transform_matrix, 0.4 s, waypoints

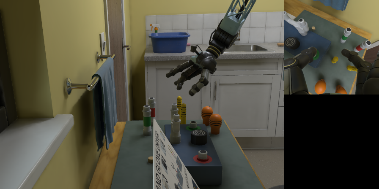R 637 -137 229, 69 10 -72, 15 -99 0, 69, tips 0 -54 176, 30 125 157, 0 39 178, -30 124 157. Camera 1135 986 577, -25 -92 -29, -96 27 -3
matrix: 0.708 0.151 0.689 0.637 0.111 -0.989 0.102 -0.137 0.697 0.004 -0.717 0.229; gripper: 0.069; thumb: 0.000 -0.054 0.176; index: 0.030 0.125 0.157; middle: 0.000 0.039 0.178; ring: -0.030 0.124 0.157

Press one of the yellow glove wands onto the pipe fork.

matrix: 0.704 0.146 0.695 0.595 0.106 -0.989 0.101 -0.221 0.702 0.003 -0.712 0.193; gripper: 0.056; thumb: 0.000 -0.046 0.176; middle: 0.000 0.036 0.178; ring: -0.030 0.125 0.157
